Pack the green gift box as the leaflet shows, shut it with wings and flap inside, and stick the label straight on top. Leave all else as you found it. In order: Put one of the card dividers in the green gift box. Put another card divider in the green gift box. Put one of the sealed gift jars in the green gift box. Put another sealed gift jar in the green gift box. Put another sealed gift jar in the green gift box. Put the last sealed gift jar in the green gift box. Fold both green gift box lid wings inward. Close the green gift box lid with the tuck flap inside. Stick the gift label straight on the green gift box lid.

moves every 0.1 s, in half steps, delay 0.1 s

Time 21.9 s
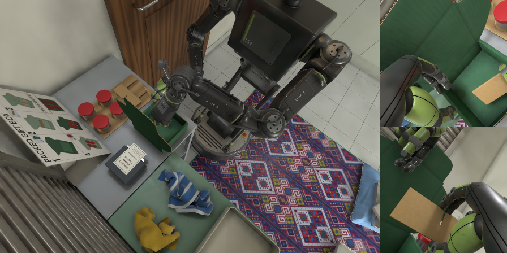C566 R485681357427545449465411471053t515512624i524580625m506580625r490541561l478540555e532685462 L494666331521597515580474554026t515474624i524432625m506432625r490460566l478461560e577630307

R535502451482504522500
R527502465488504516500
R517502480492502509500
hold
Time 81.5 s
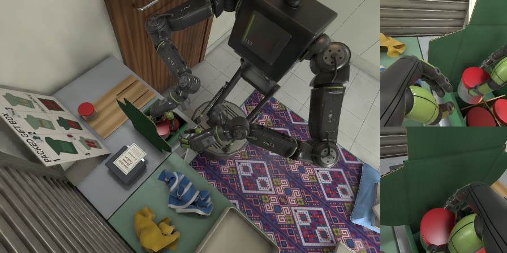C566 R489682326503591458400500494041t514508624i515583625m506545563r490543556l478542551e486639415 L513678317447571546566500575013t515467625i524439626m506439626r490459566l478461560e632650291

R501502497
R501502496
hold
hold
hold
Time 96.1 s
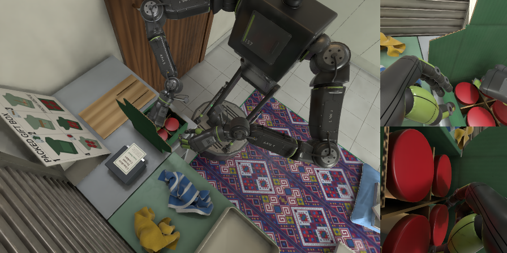C566 R473701338433574496507501400045t516506624i515587626m506545563r490543556l478542551e481631425 L513677317446570546565500576018t515469625i524437626m506436626r490459566l478461560e632650291

R508432506497502497500t500512500i500489500 L512490471506478513500
R512424513494506494500i500489500r500498509e486456550 L514488464507474517500
R511428515488510487500t500510500i500489500 L513488460507470517500
R507436517483514480500t500509500i500495500 L511490461507470517500
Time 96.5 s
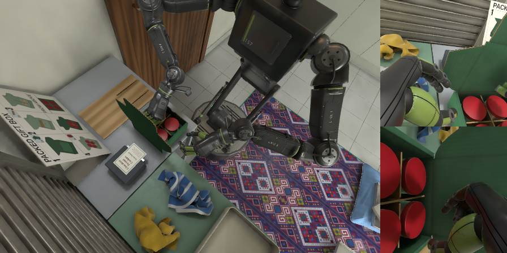C566 R474686340436577495504496400029t516517624i515577626m506543574r490540566l479539560e479623429 L514675310432562538551502586033t515477625i524429626m506429626r490459566l478461560e636654293

R505440517480516477500i500494500 L510490464507470517500
R505438517478516475500t500502500 L509490462508470519500
R505438515478516475500t500501499i500495499 L494492460508470519500
R504438511478516475500t500508498i501489498m500500498r500500498l500501498e501480565 L477496459509470516500e440540529
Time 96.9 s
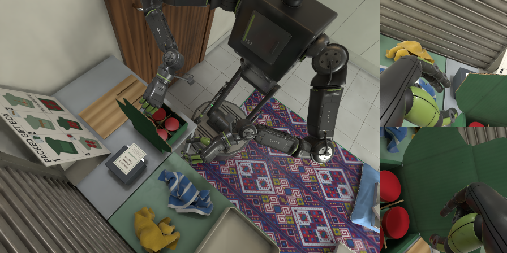C566 R475673343450586489490481402019t515523624i515570626m506544574r490540566l479539560e478619438 L515671301417550524529502596034t515478625i524429626m506429626r490459566l478461560e640661298

R500436506478518475500t500501500i500499500m500500499r501500500l500501500 L467500466506476513500e430532526
R498436501478518475500m499500500 L467502475503482510500
R496438495478516475500i499505501m500500501r500500501 L481502487502490506500
R495438491477516474500
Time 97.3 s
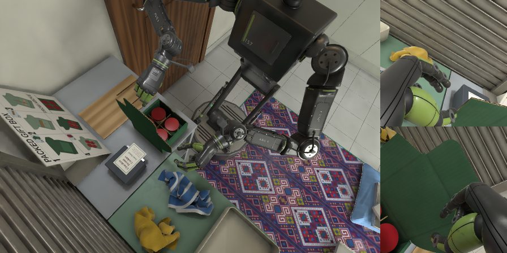C566 R475659344464591479472468409015t515525624i515568625m506544574r491540566l479539560e478615445 L507670294410542512513500599034t515478625i524429626m506429626r490459566l478461560e631668303

R496438487477516474500
R495438485476518476500
R493440485476518476500
R491442484478516475500e504490528
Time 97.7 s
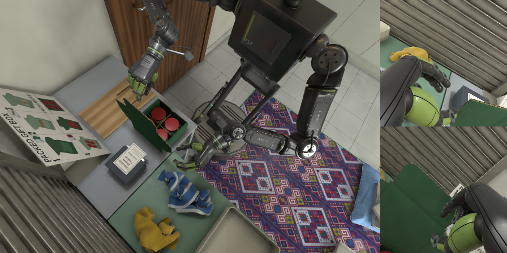C566 R474645341479592466454460421017t515524624i515569625m506544574r490540566l479540560e478613448 L507670294410542512513500599034t515478625i524429626m506429626r490459566l478461560e631668304

R485452478481514481500e503488516
R480466469487510485500
R474486462493506492500
R471498459497502497500 L503502497
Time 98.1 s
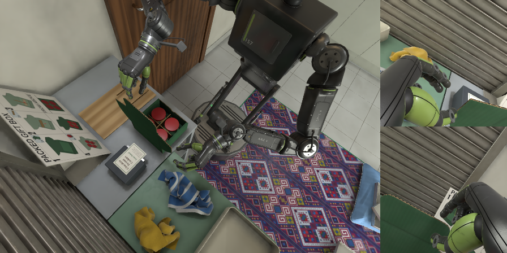C566 R468635334488589456440458431017t515524624i515569625m506544574r490540566l479540560e478611444 L507670294410542512513500599034t515478625i524429626m506429626r490459566l478461560e631668304

R482504474
hold
hold
hold
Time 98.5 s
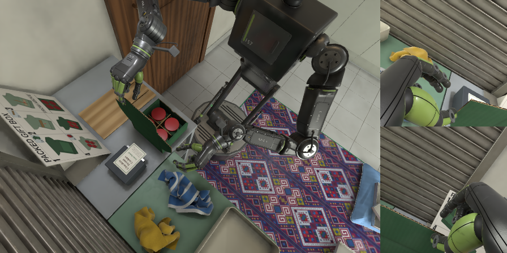C566 R465635331489589456440458431017t515524624i515569625m506544574r490540566l479540560e478611441 L507670294410542512513500599034t515478625i524429626m506429626r490459566l478461560e631668304

hold
hold
R505502496
R505502496 L501504497
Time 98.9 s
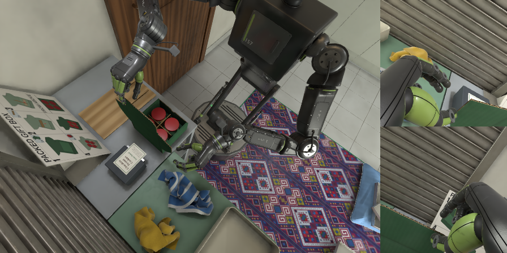C566 R465635331488589456440458432017t515524624i515569625m506544574r490540566l479540560e478611441 L507670294410542512513500599034t515478625i524429626m506429626r490459566l478461560e631668304

hold
hold
hold
R504518499t500505500i500495500
R503534497
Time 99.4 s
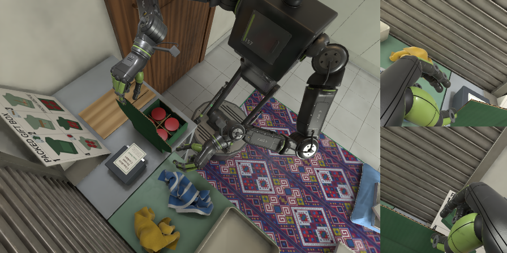C566 R466635330488589456440458432017t515524624i515569625m506544574r490540566l479540560e478611441 L507671294410542512513500599034t515478625i524429626m506429626r490459566l478461560e630668304

R501538496498500501500t500505500i500494500
R501534496t500501500i500497500
R502522499t500506498i501493498m500500499r500500499l500500499
Rt500502499i501497499m499500500r500500499l500499500
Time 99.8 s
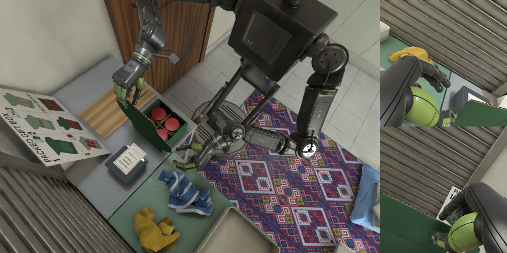C566 R465643330488588455440457432009t515529624i515563626m506543574r490540566l479540560e478615441 L507671294410542512513500599034t515478625i524429626m506429626r490459566l478461560e630668304

Rt500506498i501493498m500500499r500500498l500500499
Rt500501501i500499501m500500501r500500501l501500500
Rr500500501
Rt500500501i500500501
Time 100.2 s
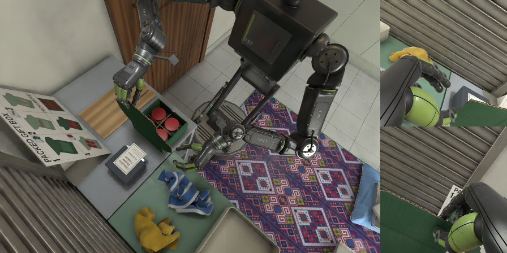C566 R465643330488588455440457432001t515534623i516557624m506543574r490540565l479539559e478616441 L507671294410542512513500599034t515478625i524429626m506429626r490459566l478461560e630668304

Rt500503501i500497501
Rt500504500i500496500
Rt500504500i501495500
Rt500505500i501495499
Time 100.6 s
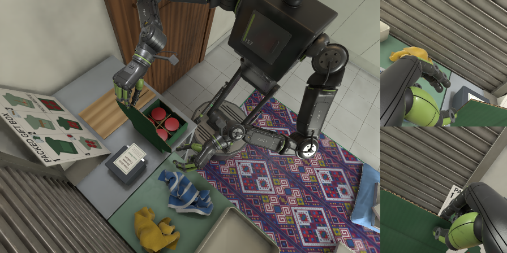C566 R465643330488588455440457432000t515536624i516555626m506543574r490540566l479539559e478616441 L507671294410542512513500599034t515478625i524429626m506429626r490459566l478461560e630668304

Rt500501500i500498500
Rt500506498i501494498m500500499r500500499
Rt501511495i502488495m500500497r500500497l500500497
Rt501515495i502485494
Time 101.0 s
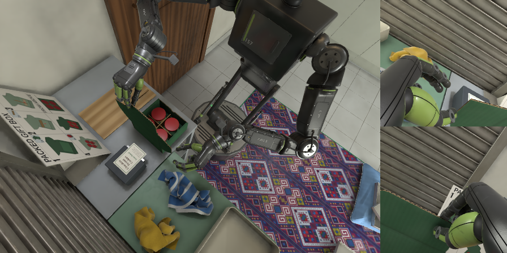C566 R465643330488588455440457432000t515537625i517553626m506543574r490540566l479539559e478616441 L507671294410542512513500599034t515478625i524429626m506429626r490459566l478461560e630668304

Rt501514495i502488495m500500497r500500497
Rt501515495i502488495m500500497r500500497l501500498
Rt501514495m500500497l501501498
R504500499500500500500m500500497r500500497l501501498
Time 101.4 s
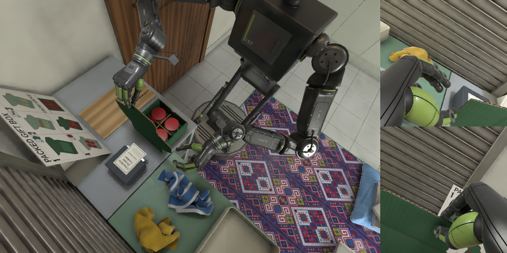C566 R465643330488589455440458432000t515538624i517552625m506544570r490540562l479540556e478616441 L507671294410542512513500599034t515478625i524429626m506429626r490459566l478461560e630668304

Rm500500497r500500497l500500498
R506502498
R510504505494500506500m500500497r500501497l500500498
R517506514485500513500
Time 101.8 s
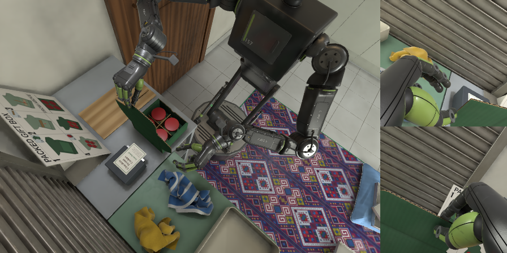C566 R465643330488588454440457432000t515538624i517552625m506544567r490540559l479540553e478616441 L507671294410542512513500599034t515478625i524429626m506429626r490459566l478461560e630668304

R524512522479500519500m500500497l500501498
R529520527474500525500
R529528527472500525500m500501498r499501499l500501499e516552566
R527536525474498525500
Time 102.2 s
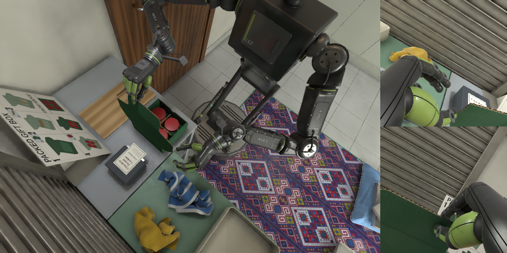C566 R469644335475576440449437442000t515539624i516553625m506544564r490541557l479541551e479624449 L507670294410542512513500599034t515478625i524429626m506429626r490459566l478461560e630668304

R523546520474498525500
R519550515472500523500t501508497i503485494r500502499
R516556512472500523500
R511558509474500525500t500504499i503483494e531558532
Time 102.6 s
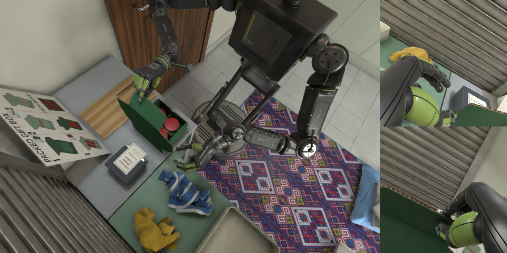C566 R473650340462555425463417458000t516543622i516556626m506545563r490542556l478541551e483637456 L507671294410542512513500599034t515478625i524429626m506429626r490459566l478461560e630668304

R509556503474500525500e527550521
R506554500472500523500t500508497i502484494e526548509
R503550497474500523500
R503544495479500521500t501512496
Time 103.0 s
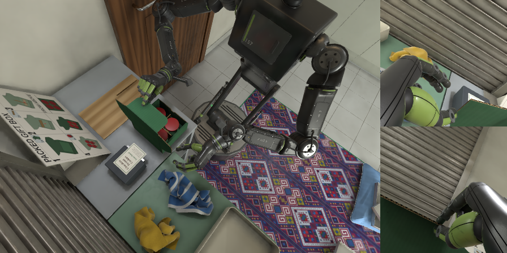C566 R474659340454530416479405477000t516539624i517554626m506545563r490543556l478541551e489650457 L507671294410542512513500599034t515478625i524429626m506429626r490459566l478461560e630668304

R505532496489498512500
R506514498502498499500
R506494498515500487500
R506478500525500480500
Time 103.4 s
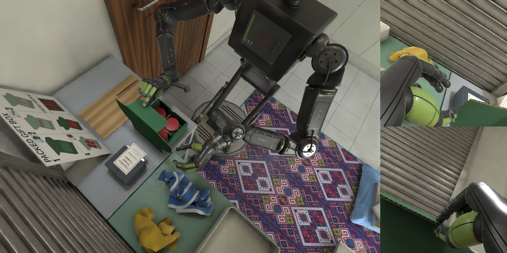C566 R474661340453521414485402484000t516539624i518555626m506545563r490543556l478541551e491655454 L507671294410542512513500599034t515478625i524429626m506429626r490459566l478461560e630668304

R506476500525500480500
R506482498520500483500t501508497i500487495
R505490496t501503499i500496499
Rt500499500i500502500
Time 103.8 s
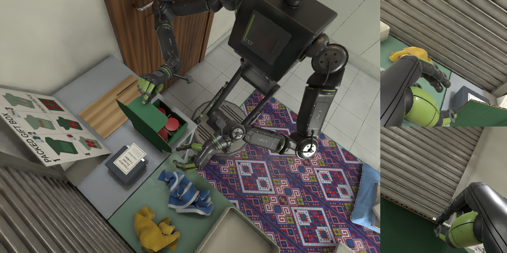C566 R474657341457539419473408470000t515539624i517554626m506545563r490543556l478541551e488649458 L507671294410542512513500599034t515478625i524429626m506429626r490459566l478461560e630668304

R506502498502500499500t501497500i501504500
Rt501495500i501505500
Rt500489500i499512499m500499505r500498504l500500503
Ri498511498m500499504l500499503
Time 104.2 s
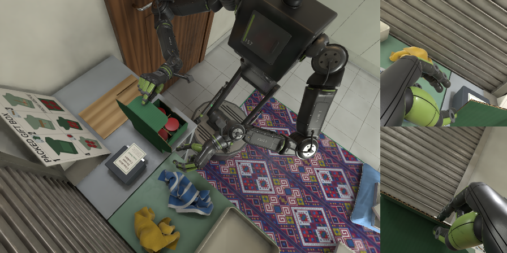C566 R475657341457540419473409469002t516536624i518560626m506545563r490543556l478541551e488648458 L507671294410542512513500599034t515478625i524429626m506429626r490459566l478461560e630668304

Ri498509498m500500507r500498507l501498506
Ri498504498m500500506r500500504l500499503
Ri498501499m500500506r500500502l500500503
Ri499499500m500500504r500500502l500500502
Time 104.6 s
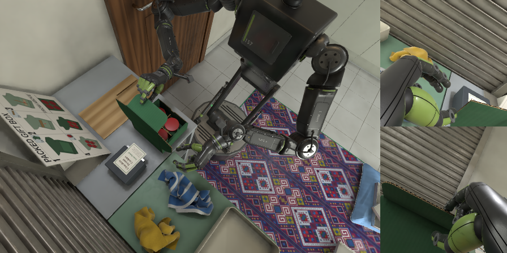C566 R475657341457541419473409469015t515528624i515572624m506544571r490541562l478540556e488648458 L507671294410542512513500599034t515478625i524429626m506429626r490459566l478461560e630668304

Ri499497501
Ri500495501m500500502r500500502
Ri500494501r500500502l500500501
Ri500494500
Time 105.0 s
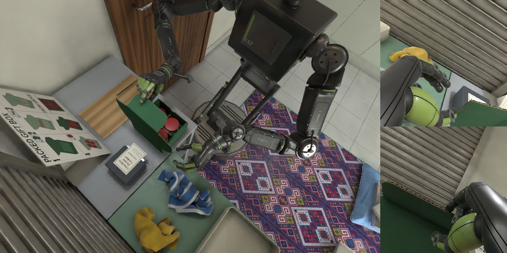C566 R475657341457540419473409469015t515527624i514571625m507543574r490541564l478540558e488648458 L507671294410542512513500599034t515478625i524429626m506429626r490459566l478461560e630668304

Ri500494500
Ri500494499r500499501
Rl501499501
Ri500496499
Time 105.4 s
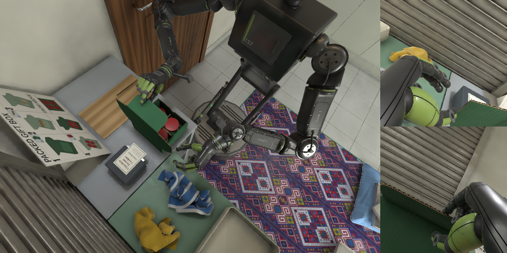C566 R475657341457540419473409469013t515527624i515567626m507543574r490540566l478540559e488648458 L507671294410542512513500599034t515478625i524429626m506429626r490459566l478461560e630668304

hold
hold
R519498515
R533496534t500495501i500502500
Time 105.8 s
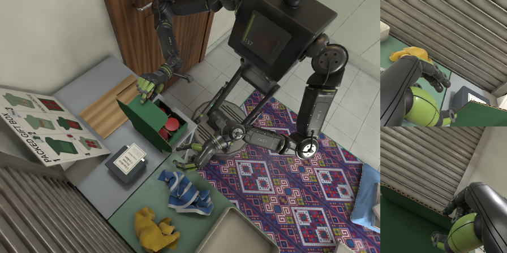C566 R475657341457540419473409469012t515527624i515566625m507543575r490540566l479539560e488648458 L507671294410542512513500599034t515478625i524429626m506429626r490459566l478461560e630668304

R529496541499500496500i500504500
R516498539498500488500t500496500i500505500
R492500536497500478500i500504500
R472504532497498470500e503450556
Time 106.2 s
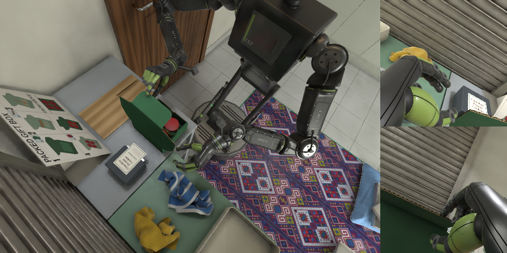C566 R479656350460543419466411469019t515523624i515571625m507544575r490540566l479539560e490646465 L507671294410542512513500599034t515478625i524429626m506429626r490459566l478461560e630668304

R463506530496498466500
R460506533497500463500
R460506533497500463500
R461504531495500464500i500499500
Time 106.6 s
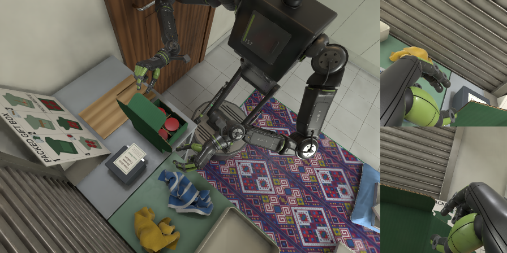C566 R471658358473550417444422471020t515523624i515572625m507544575r490540566l479539560e490638474 L507671294410542512513500599034t515478625i524429626m506429626r490459566l478461560e630668304

R462506526495500464500
R460506521495500464500
R462508512495500464500
R462510506498500465500
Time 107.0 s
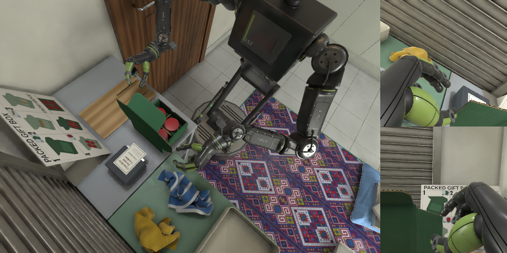C566 R462660363488552415425440474020t515523624i515572625m507544575r490540566l479539560e491632480 L507671294410542512513500599034t515478625i524429626m506429626r490459566l478461560e630668304

R461510497498498465500
R461510489495498464500
R462514485495500464500
R463516482497500463500
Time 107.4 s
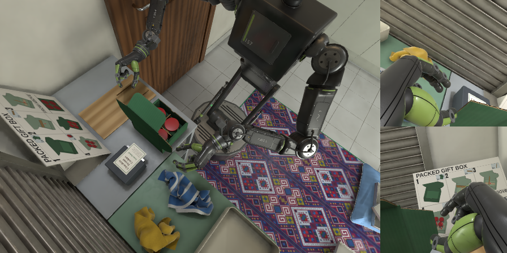C566 R453663363504551414411462474020t515523624i515572625m507544575r490540566l479539560e491630480 L507671294410542512513500599034t515478625i524429626m506429626r490459566l478461560e630668304

R463518482497500463500e493508483
R463518482498500465500
R465516482496500468500
R468512478497500471500
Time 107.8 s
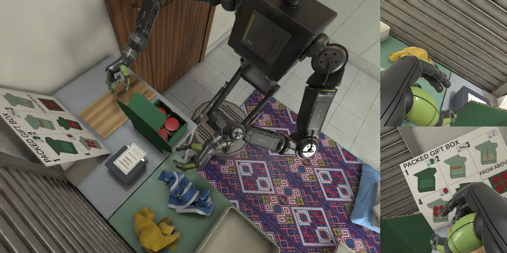C566 R444668360518546413404488474020t515523624i515572625m507544575r490540566l479539560e488630474 L507671294410542512513500599034t515478625i524429626m506429626r490459566l478461560e630668304

R473512468498500482500
R480508462500500492500
R492508475
hold
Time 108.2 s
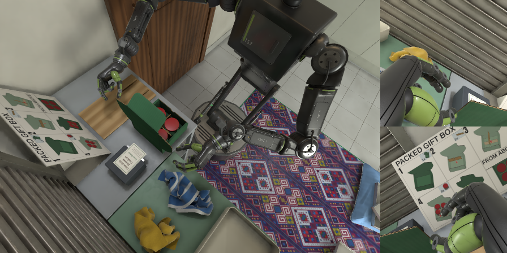C566 R439671353524542412404500474020t515523624i515572625m507544575r490540566l479539560e483628465 L507671294410542512513500599034t515478625i524429626m506429626r490459566l478461560e630668304

hold
hold
hold
hold
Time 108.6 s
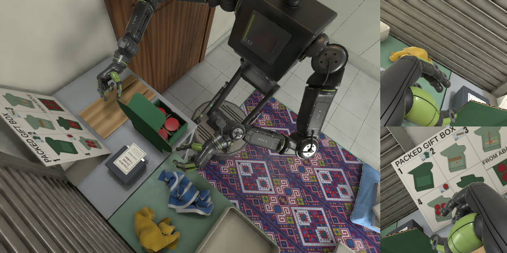C566 R439671353524542412403500474020t515523624i515572625m507544575r490540566l479539560e483628464 L507671294410542512513500599034t515478625i524429626m506429626r490459566l478461560e631668304

hold
hold
R502498499
hold
hold
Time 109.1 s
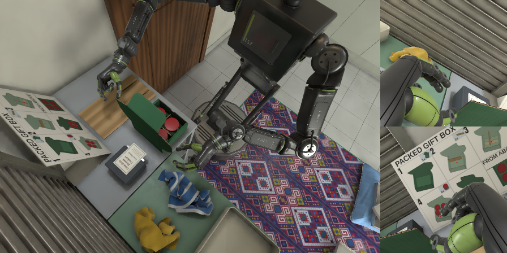C566 R439671353523542412403500474020t515523624i515572625m507544575r490540566l479539560e483628464 L507671294410542512513500599034t515478625i524429626m506429626r490459566l478461560e630668304

hold
R519498486t500504500i500495500 L489502512t500496499i500502499m500502499
R534500475 L476502524500498500500t501491499i500505499m500504499r500500499l501500499
R535502472i500495500 L474502525t500494500i500505500m500505500r500501500l501500500
R529500478t500503500i500495500 L477504520m500504500
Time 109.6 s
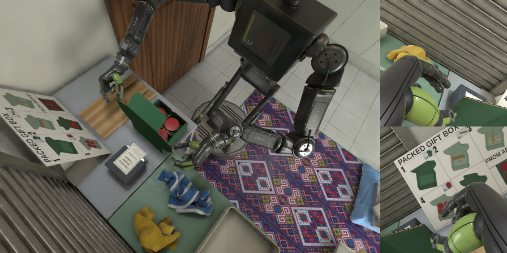C566 R442671350523542412403500474016t515525624i515568626m507544575r490540566l479539560e483629463 L504671296410542511512500599029t515474624i524431625m506430625r490459566l478461560e627670305

R527498479t500503500 L481502519t499498500i500504500m500504500r500500501
R523498480t500503500 L484500517t500497499i500502499m500502499e452502513
R515500489t500501500i500497499m500500499 L492502509t501490498i499504499m500504499r500499498l500500498
Rt500506499i501492498m500500498r500501498l500501498 Lt500499500i500501500m500501500r499500500l500501500
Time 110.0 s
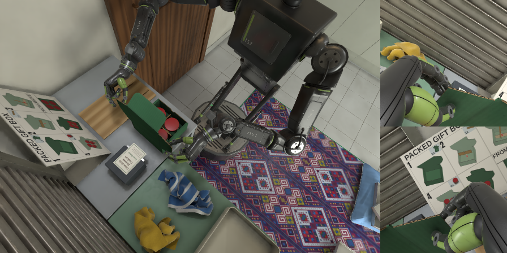C566 R447671346523542412403500474010t515529624i515564626m507544575r490540566l479539560e483631461 L499671301410542511512500599019t515470624i524436625m506435625r490460566l479461560e621671307

R504500499t500501500i500497500m500500499r500500499l500501500 Lt501494499i500503500m500503500r500500498l500500499
Rt500506499i501494499m500500498r500500498l500500499 Lt500495498i500503499m500502499r500500497l500500497
Rt500502501i500499501m500500501r500500501l500500501 Lt501488496i499507498m500506498l501500497
Ri500497501 Lm500505498r500500497l501499497
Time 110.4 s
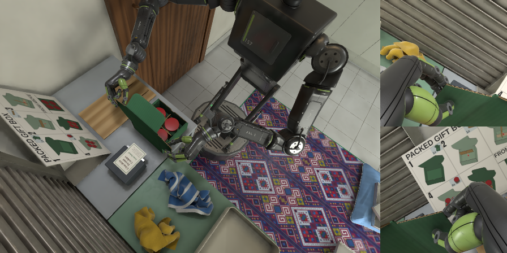C566 R448671346523542412403500474004t515532624i516559625m507544573r490540565l479540559e483631461 L498671301410542511512500599010t516464623i523439624m506438624r490460564l479461558e621671307

Rt499502501l500500501 Lt500497500i500501500m500502500r500500497l501499498
Rt500505500i501495500 Lt500498500i500500501m500503500l500500498
Rt499506500i500499500 Lt500496499i500501500m500504499r500499497l500500498
Rt500506500 L504502499t501493498i500503499m500505498l500499498
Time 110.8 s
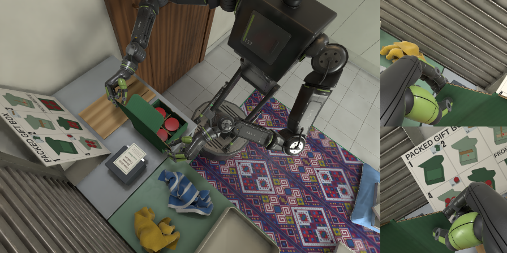C566 R447671346523542412403500474000t515535625i516556626m507544574r490540566l478539560e483631461 L498671301410542511512500599004t516460622i523443624m506440624r490460560l479460555e621671307

Rt500506498i501492497r500500499l500500499 Lt501492497i500504499m500506498
Rt502511495i503484494m500500497r500500497l501500497 Lt501491497i500504499m499506498r500499498l500499499
Rt502516493i504479492 Lm499507498l500499499
Rt502517493i503484493m500500497r500500497 Lt501491497i499504499
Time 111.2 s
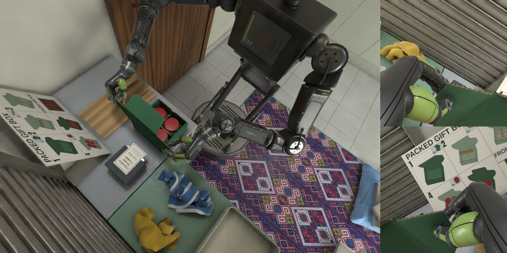C566 R448671346524542413403500474000t515537625i516554625m507544574r490540565l478539559e483631461 L498671301410542511512500599001t516459622i523444624m506441624r490459558l479459553e621671307

Ri503486494m500500497r500500497l501500498 Lm500507497r499499499l500499499
Rm500500497l501500498 Lt501490497i499504499
Rm500500497r500500497l500500498 Ll500500499
Rm500500497r500500497l500500498 Li499505499r500499499
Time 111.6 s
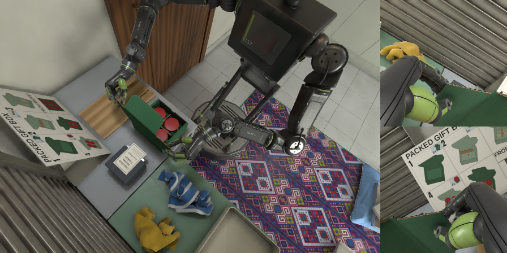C566 R448671346524542413404500474000t516538624i519551625m507544569r490540561l479539556e483631461 L498671301410542511512500599000t516459622i523445624m506442624r490458557l478458551e621671307

hold
Rm500500497r500501497l500501498 Lt501489496m499508497
R504496499
R504494499t502517494m500500497l500501498
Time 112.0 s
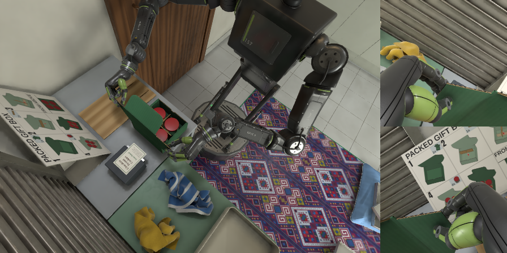C566 R448671346524542413403500474000t516538624i520551625m507544566r491540558l479540553e483631461 L498671301410542511512500599000t516458623i523445625m506442624r490457556l478458551e621671307

hold
Rm500501498r499501499l500501499
hold
hold
R509500503500510500500t503517494r500502499 L507502508502490499500
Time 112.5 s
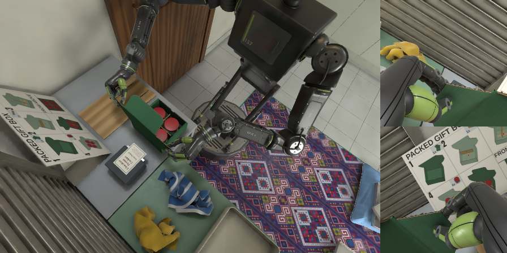C566 R448671346524542413403500474000t516538624i520552625m507544563r490542556l478541551e483631461 L498671301410542511512500599000t516458623i523445625m506442625r490457556l478458551e621671307

R518502509500520500500 L512504517502480499500
R529502514500526500500 L515504529500474500500
R538502513500530500500 L515504535500470500500
R540500508498526501500e519536519 L510504539502474499500i500505498m500510496
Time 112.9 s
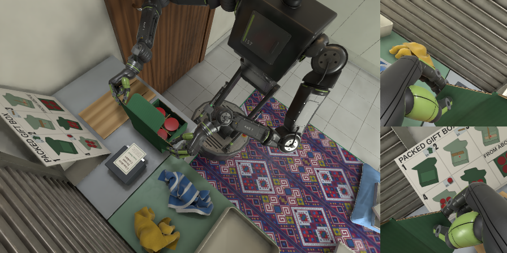C566 R450671348513543411401500486000t516539624i520552625m507545563r490543556l478541551e484634464 L500671304409542500500500600000t515458622i523445625m506442625r490457556l478458551e618674313

R544500499498518501500e519538515 L502504539503482501500
R558502490500518500500t504513495i499483493 L491502551501482502500
R571500480498522501500 L481502560500478500500t502492497i498507497m499511495e411506571
R569504472498524501500t505510496i500482493 L474506558502476499500e405496573
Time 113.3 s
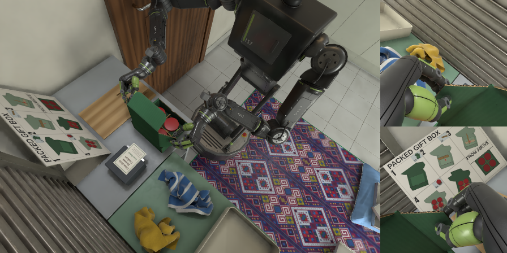C566 R457671350496543410400500504000t516543623i519555626m507545563r490543556l478541551e487642464 L501671312411542484482500598000t516456622i524444625m506443625r490457556l478458551e610679323

R556508472500522500500t505513494i502484493 L474508546502476499500t501490496i498509497m499506497e410484561
R548514485499514498500 L488514537500484500500e433480535
R544524499499504498500e516522518 L506522534500492500500t500486495i499507498m500504499e461488516
R547538517t501513495i503482493e528528544 L521536540e484502522
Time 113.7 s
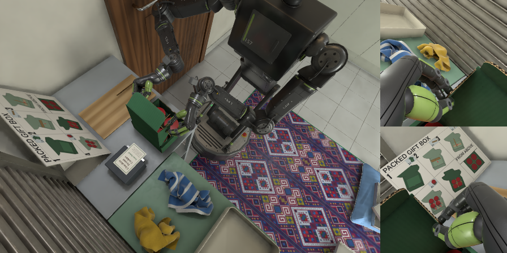C566 R467671348480542411402499522000t519540624i516556626m507545563r490543556l478541551e489651455 L497671322415542469466500594001t518460623i523443625m506445624r490457556l478458551e598678331

R553556528501496497500e539534559 L531554545e501514531
R550576533e552540568 L535574546e515522535
R542590533e561540569 L535588539e520524538
R527584525e552528561 L530582524t499488495i498512496m500507496e516518531
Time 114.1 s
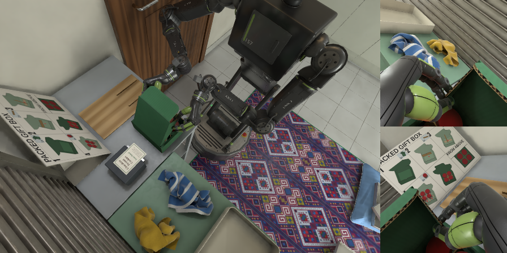C566 R475681355479542412403499523000t518540623i516557626m507545563r490543556l478541551e497661462 L503681330415542467464500593002t517459623i524440626m506443625r490457556l478458551e602681333

R514564517e538514549 L523564512
R509538508t500513496i503481493 L514538504
R506516500
L503508501
